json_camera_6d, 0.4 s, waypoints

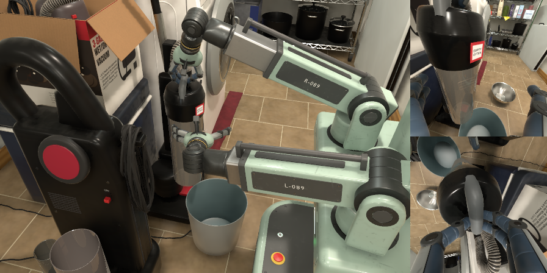R -73 -193 1111, -19 47 86, -98 -19 -11, 17, tips 0 -21 144, 12 13 146, -12 12 146. L -13 -23 1106, 6 -35 94, 100 0 -6, 126, tips 0 91 135, 12 -90 136, -12 -90 136. Camera 1313, 0 -78 -63
{"right": {"position": [-0.073, -0.193, 1.111], "rotation": [-0.112, 0.863, -0.493, -0.976, -0.189, -0.111], "gripper": 0.017, "thumb": [0.000, -0.021, 0.144], "index": [0.012, 0.013, 0.146], "middle": [-0.012, 0.012, 0.146]}, "left": {"position": [-0.013, -0.023, 1.106], "rotation": [-0.026, -0.938, -0.345, 0.998, -0.005, -0.062], "gripper": 0.126, "thumb": [0.000, 0.091, 0.135], "index": [0.012, -0.090, 0.136], "middle": [-0.012, -0.090, 0.136]}}

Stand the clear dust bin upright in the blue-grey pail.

{"right": {"position": [-0.012, -0.198, 1.129], "rotation": [-0.052, 0.866, -0.497, -0.977, -0.146, -0.152], "gripper": 0.002, "thumb": [0.000, 0.012, 0.126], "index": [0.012, -0.014, 0.133], "middle": [-0.012, -0.013, 0.133]}, "left": {"position": [-0.009, -0.014, 1.137], "rotation": [-0.004, -0.881, -0.474, 1.000, -0.005, -0.001], "gripper": 0.126, "thumb": [0.000, 0.091, 0.135], "index": [0.012, -0.090, 0.136], "middle": [-0.012, -0.090, 0.136]}}
